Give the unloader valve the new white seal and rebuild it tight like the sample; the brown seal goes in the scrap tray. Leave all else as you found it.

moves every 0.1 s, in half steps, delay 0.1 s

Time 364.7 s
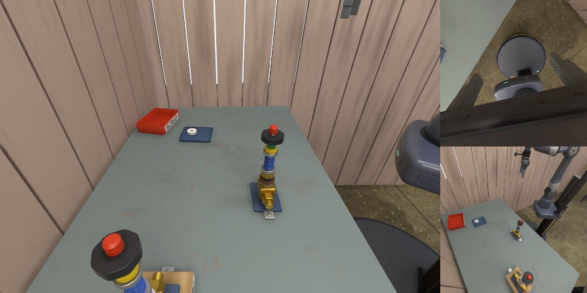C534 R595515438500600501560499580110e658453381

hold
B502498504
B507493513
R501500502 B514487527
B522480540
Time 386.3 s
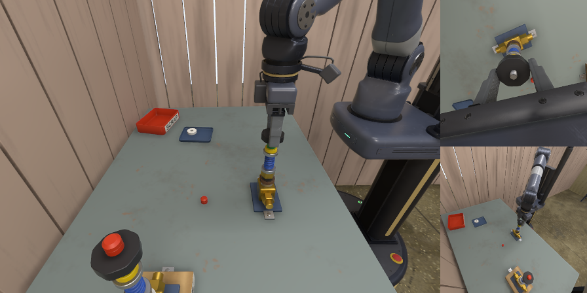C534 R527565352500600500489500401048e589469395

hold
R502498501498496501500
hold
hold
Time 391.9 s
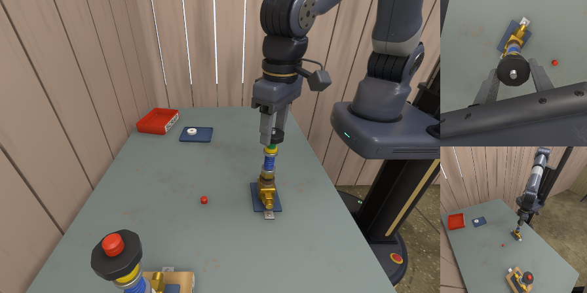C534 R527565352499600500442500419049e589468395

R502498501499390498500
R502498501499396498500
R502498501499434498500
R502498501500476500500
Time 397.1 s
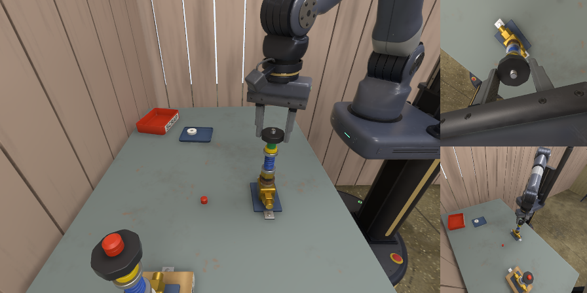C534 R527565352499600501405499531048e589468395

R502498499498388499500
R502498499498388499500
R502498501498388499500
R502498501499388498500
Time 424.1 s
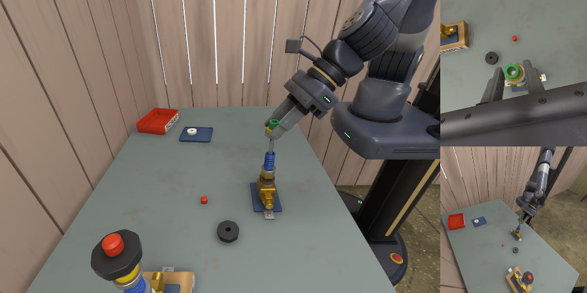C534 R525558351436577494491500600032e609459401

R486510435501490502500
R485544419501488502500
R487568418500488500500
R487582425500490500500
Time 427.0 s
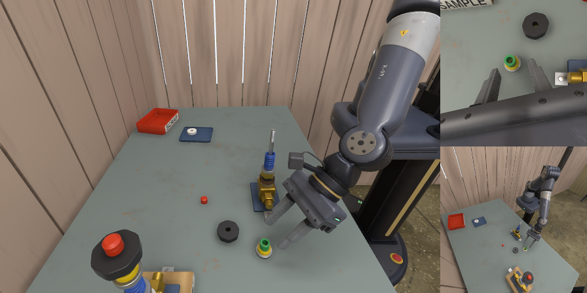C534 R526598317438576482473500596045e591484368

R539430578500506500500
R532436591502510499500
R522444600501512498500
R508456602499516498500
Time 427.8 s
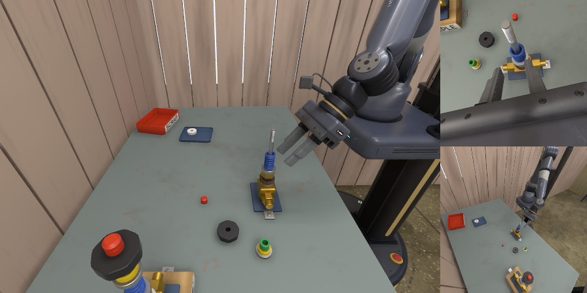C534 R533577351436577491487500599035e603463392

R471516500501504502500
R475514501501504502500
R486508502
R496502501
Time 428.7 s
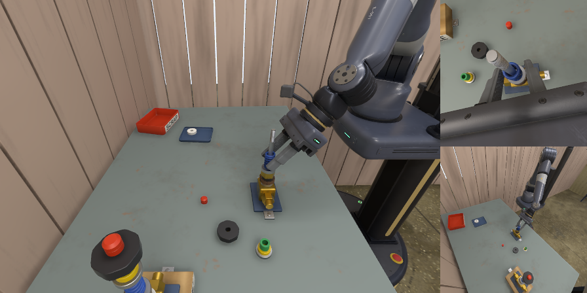C534 R525582352436576495491500600034e597467389

hold
R502496501
R502474501
R501448502
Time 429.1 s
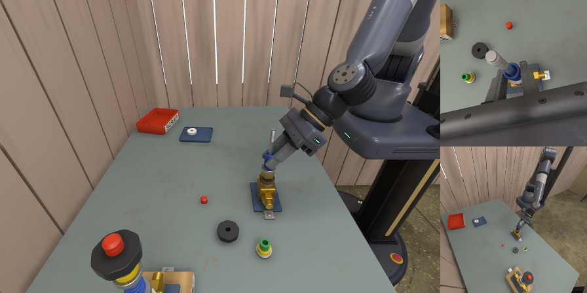C534 R525581352436576494491500600023e597467389

R501420502
R501398502
R501394502
R502404499
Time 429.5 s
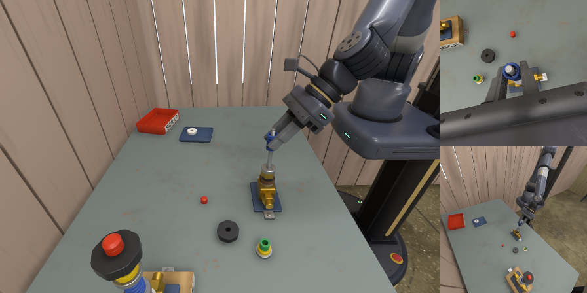C534 R525565352436576494491500600023e605461398

R502436487500498500500
R507476473500494500500
R511516453500490500500
R517546437500486500500
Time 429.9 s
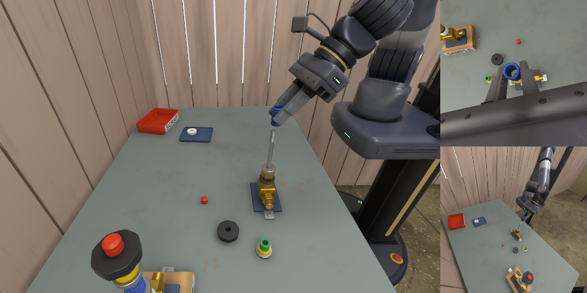C534 R526552349436576493489500599023e611458403

R519564430500484500500
R520570432500486500500
R517574437500486500500
R518576439498488501500
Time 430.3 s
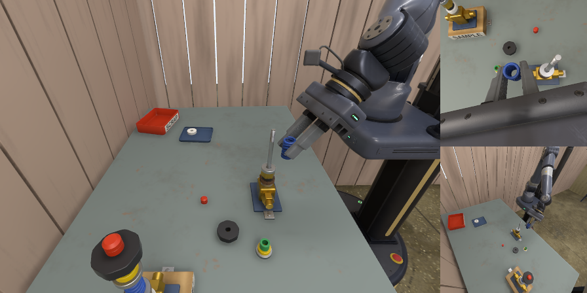C534 R530562336437577488480499598023e606463391

R516576441498488501500
R517578443500488500500
R516580448499490498500
R517582449498490499500
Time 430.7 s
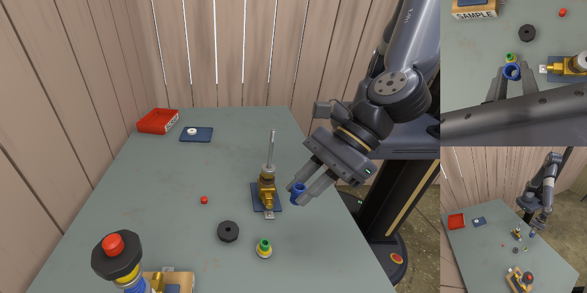C534 R533581320438576482471499596022e600472377

R513584459498492501500
R510584468500494500500
R506566484
R503544495
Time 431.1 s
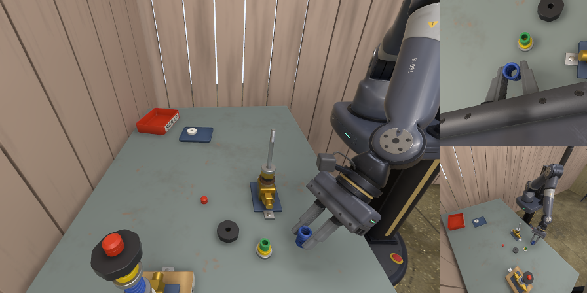C534 R536600311440577478465500594022e596485365

R502526499
R501516502
R501506504
hold
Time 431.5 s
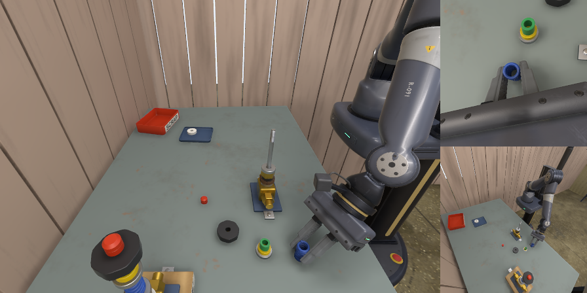C534 R536607310440577478465500594023e594490361

hold
R501502502500500500500
hold
hold
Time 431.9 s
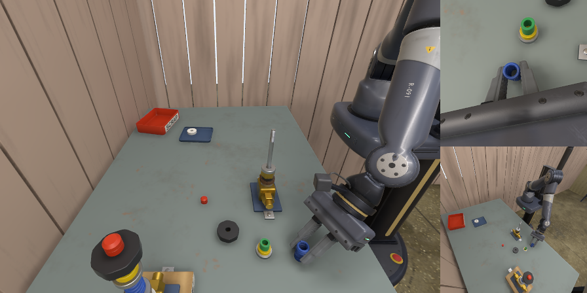C534 R536607310440576477465500594023e594490361

R501500502500500500510
R501498502500500500513
hold
R503494503
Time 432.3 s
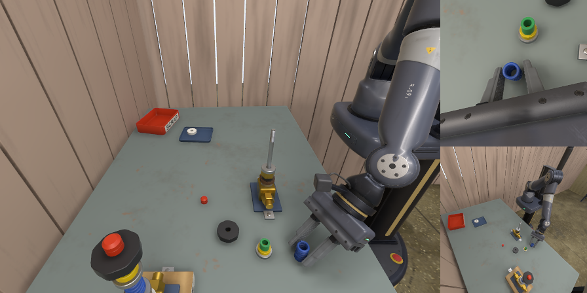C534 R536608310440576477465500594035e594490361

R510484505
R520468511500498500500
R532446524
R539428541
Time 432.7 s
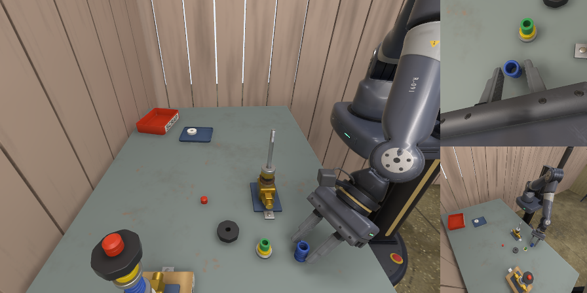C534 R538604311440576477464500593036e596487363

R528424563500504500500
R511432580500508500510
R493444591500514500500
R480454597500518500500
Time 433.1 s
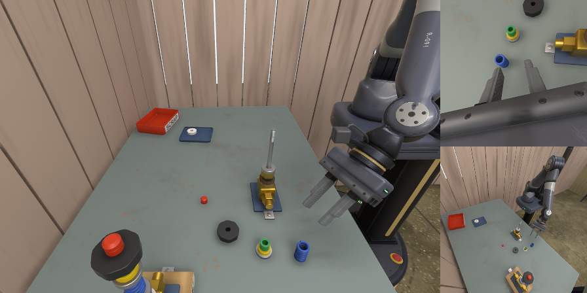C534 R544591321439576478465500594036e602473375

R468466599502520499500
R459474597502522499500
R457488581500522500500
R457500560500518500500
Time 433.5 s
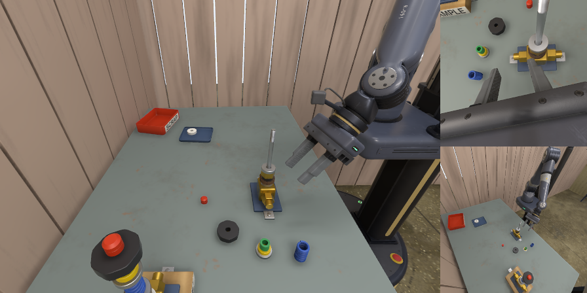C534 R539582342437577486478500598046e603465388

R461510532500512500500
R465514510500508500500
R471516500
R475514499501502502500
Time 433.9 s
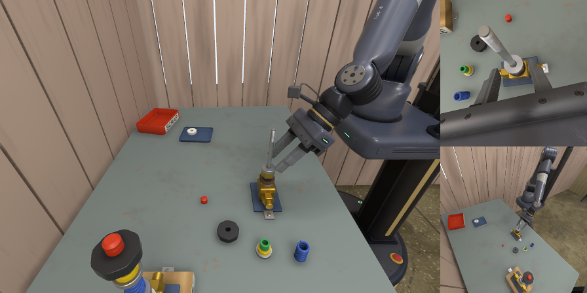C534 R529583352436577493490500600046e598467389

R485508500501502502500
R496502501
hold
hold
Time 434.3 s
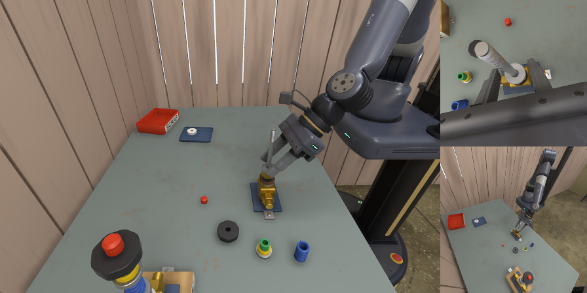C534 R525585352436576495491500600046e595469387

R502498501500500500460
R501498502500500500460
R501498502500500500460
hold
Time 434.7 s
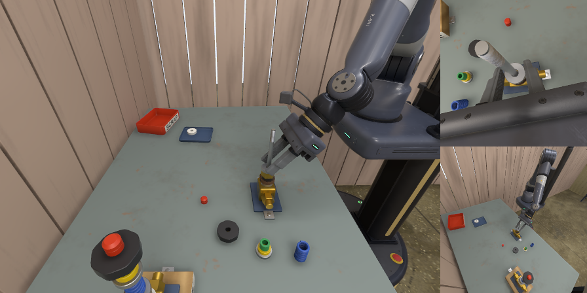C534 R525585352436576495491500600033e595469387

hold
hold
R501490502
R501474502
R501450502
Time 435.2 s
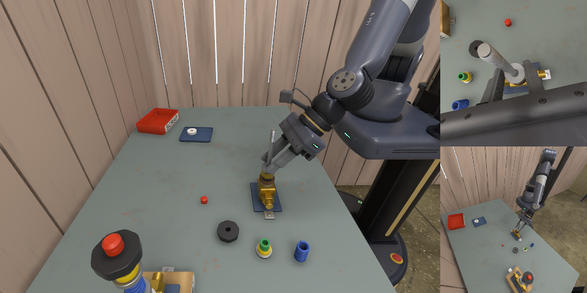C534 R525584352436577495491500600032e595469388

R502430501
R502416501
R500410500
R498412501
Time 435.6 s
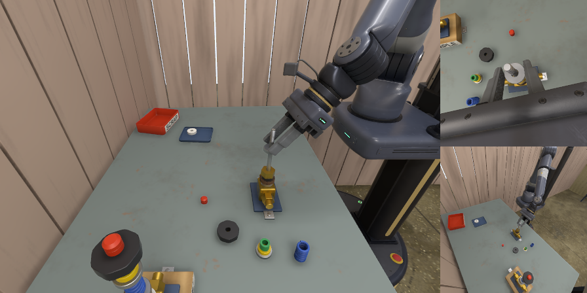C534 R526568352436576495491500600032e603463395

R501422502
R510442493500496500500
R524468476500492500500
R540504459498488501500
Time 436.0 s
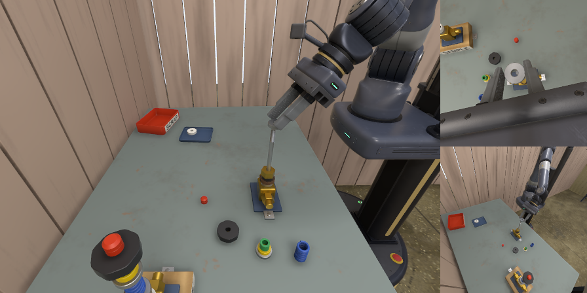C534 R526554351436577494490500600032e610458403

R553540445498484501500
R557568444500482500500
R550582450500482500500
R546590456500484500500
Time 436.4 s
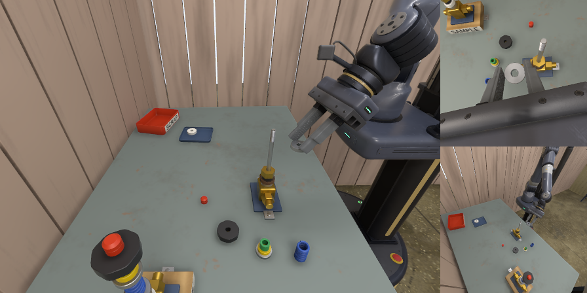C534 R538564339437576486478499598032e611459397

R541592461499486498500
R538596466499488498500
R533600472500490500500
R526602476498492501500
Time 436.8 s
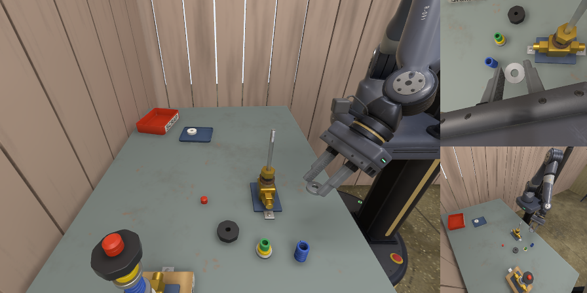C534 R546584330439577480468499595032e606467383

R520602482498494501500
R514584490500496500500
R507560496
R502536501
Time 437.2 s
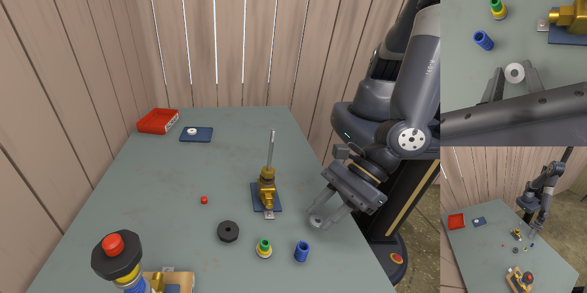C534 R550605326440577478465499594032e600480367

R501520502
R501510502
hold
hold
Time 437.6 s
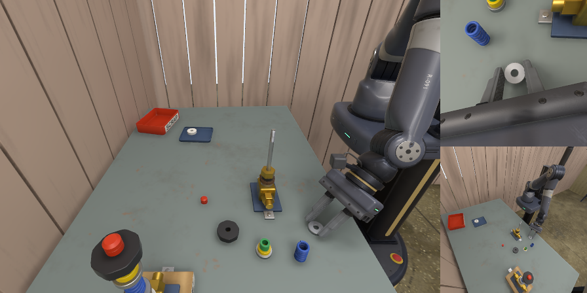C534 R550609326440576477465500594032e599484364

R501500502500500500510
R501498502500500500513
hold
R501494502
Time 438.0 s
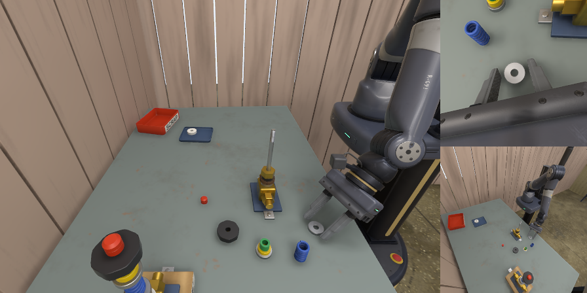C534 R550609326440576478464499593045e599484364

R510484505
R518470512499498498500
R515448529500500500500
R501432546500506500500
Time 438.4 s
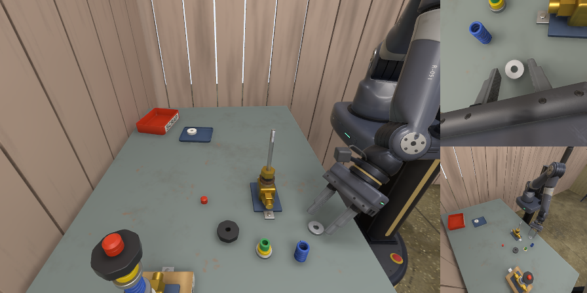C534 R553604328440577477464500593045e601481366

R476430561498514501500
R453436570500520500500
R439448571500522500500
R432458569500522500500
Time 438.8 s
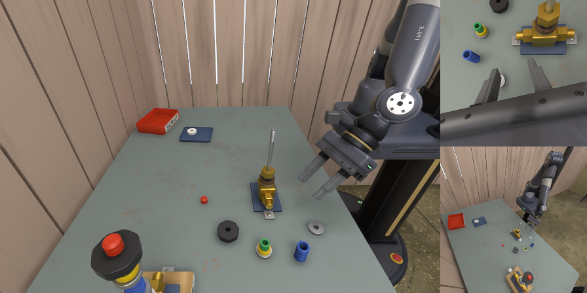C534 R546590341438577484474500597045e603470379

R432472559500522500500
R439486540500518500500
R452502520501512502500
R463512509501506502500
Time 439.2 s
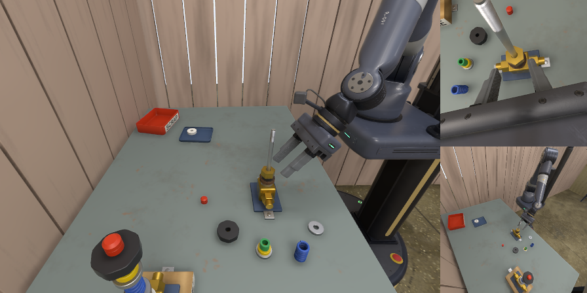C534 R532585352436577492488500599045e599467388

R471516502500504500500
R475514499
R485508500500502500500
hold
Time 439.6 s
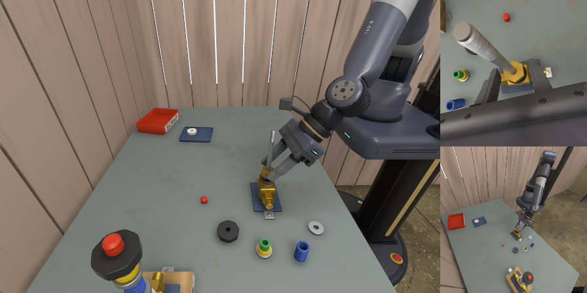C534 R525589352436577494491500600045e593471386

hold
R502500501
R502500501500500500460
R502500501500500500460
R501498502500500500460
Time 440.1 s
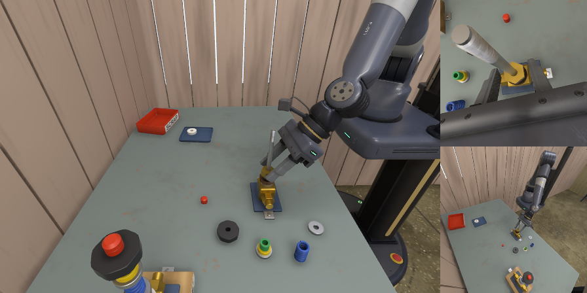C534 R525589352436577495492500600042e593471385

R501498502500500500467
hold
hold
R501496502
R501480502
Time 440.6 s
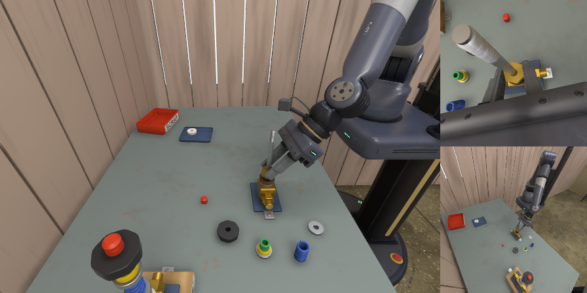C534 R525589351436577495492500600029e593471385

R501458502
R502432501
R502414501
R501404502
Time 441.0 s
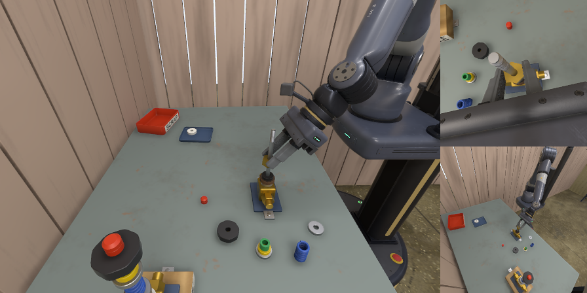C534 R526578352436577495492500600029e597467390

R498402501
R500406500
R499416504
R492442517501504502500
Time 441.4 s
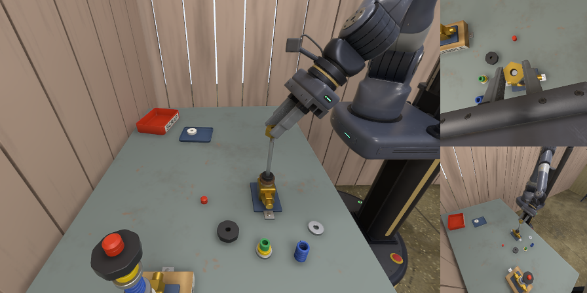C534 R525558352436577495492500600029e607459400

R482470532501508502500
R471510552500512500500
R464540569500516500500
R461560574500518500500
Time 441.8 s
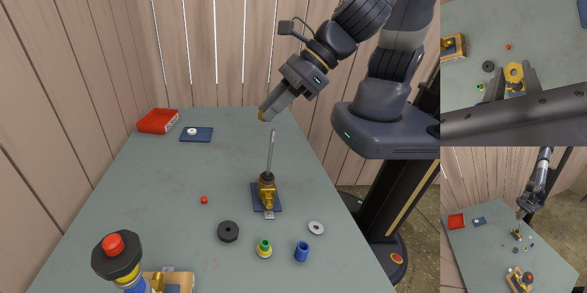C534 R521555360436577499499500600029e609458404

R462566571500518500500
R467570566500516500500
R470574561501516502500
R472578556501514502500
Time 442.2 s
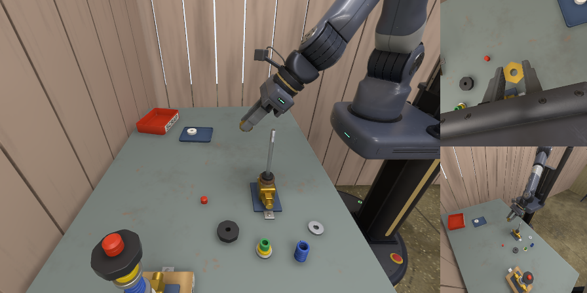C534 R512570374436577507511500599029e599462402

R474582553500514500500
R476586548500512500500
R481588541500510500500
R486590531500508500500
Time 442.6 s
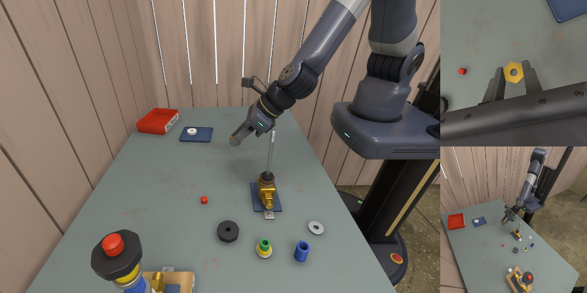C534 R507589385437577514521500598029e584470399

R492588521
R497568511
R501546504
R502526501
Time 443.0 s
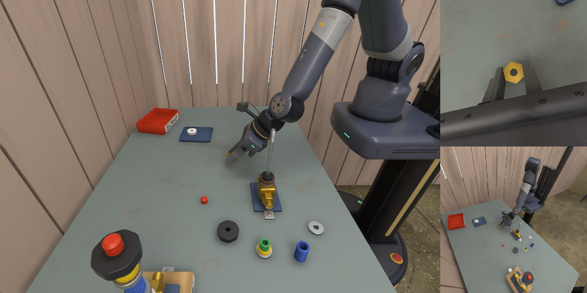C534 R504606389438577515523500597029e571482395

R502518501
hold
hold
R503500503500500500514
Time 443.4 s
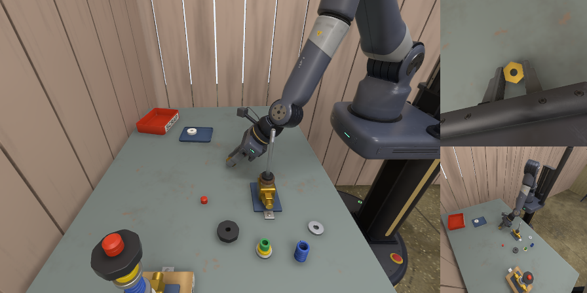C534 R505609388437576515523500597029e569485393

R503498503500500500517
hold
hold
hold
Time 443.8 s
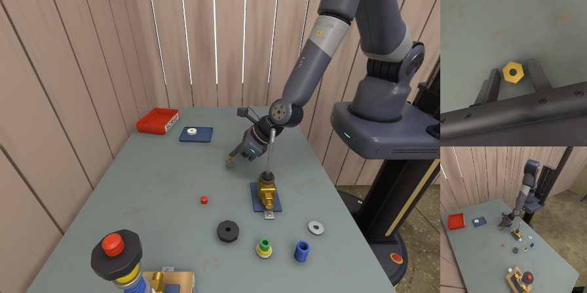C534 R505609389437577515523500597046e569485394

R502496501
R512484499
R525470493500498500500
R547454482500492500500
R568446470500488500500
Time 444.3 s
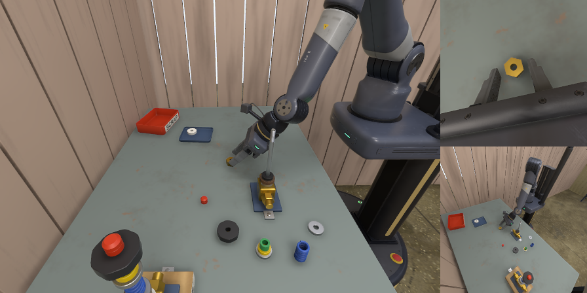C534 R508605387437577514522500598046e572482394

R580446454500484500500
R581454441500480500495
R576460430500476500500
R567462421500474500500
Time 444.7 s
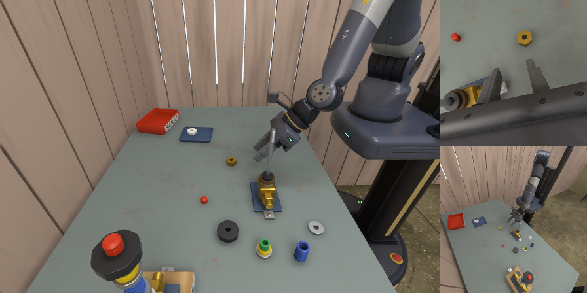C534 R525594376436576506509500600041e586472392

R552462412499474498500
R536464408498476499500
R505482424498484501500
R476502446500492500500
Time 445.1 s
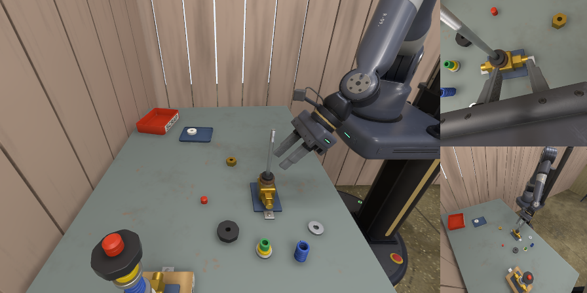C534 R535586357436576494491500600041e598466390

R465514473
R467516493500502500500
R469516501498504501500
R475514501498504501500
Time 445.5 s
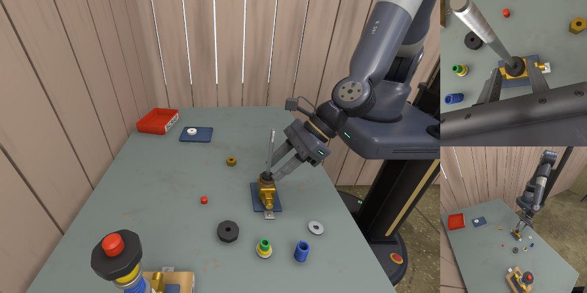C534 R528589352436577494490500600041e595470386

R486508502
hold
hold
hold
R501498502500500500460
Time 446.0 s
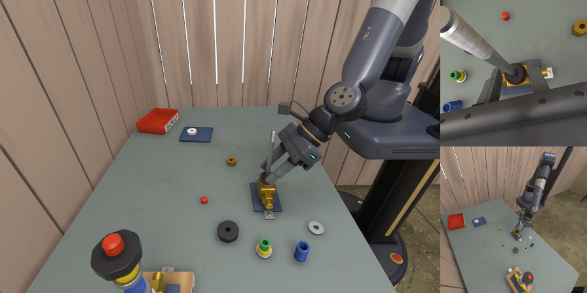C534 R525591352436576494491500600041e592472384

hold
hold
hold
hold
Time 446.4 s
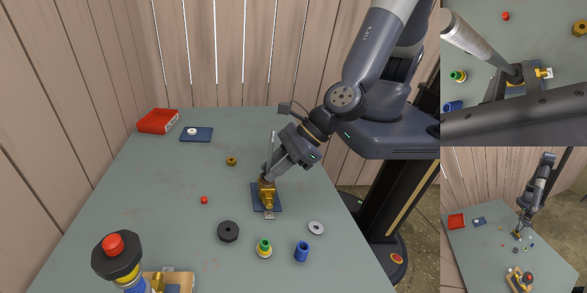C534 R525591352436577494491500600028e592472384

hold
R502488501
R502466501
R501440502
R501414502
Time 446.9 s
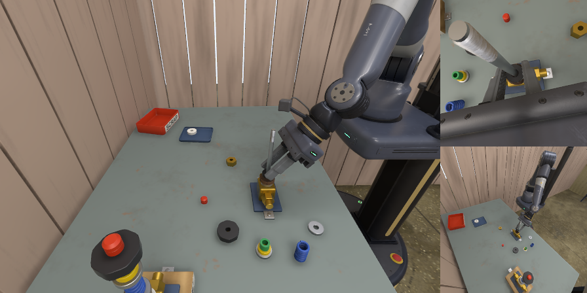C534 R525588351436576494491500600027e594470386

R501400502
R501394502
R500402500
R500410500
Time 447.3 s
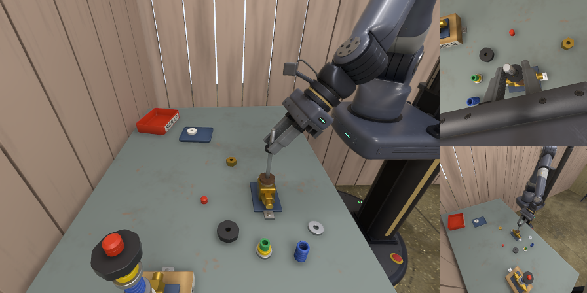C534 R525568352436577494492500600027e604462397

R500432515500502500500
R498460542500508500500
R495498568500514500500
R491534586500518500500
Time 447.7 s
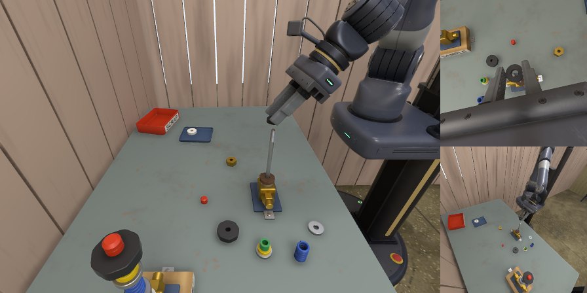C534 R525553355436577496494500600027e611457405

R492562590500518500500
R495580583500518500500
R496588572501516502500
R497596561502514499500
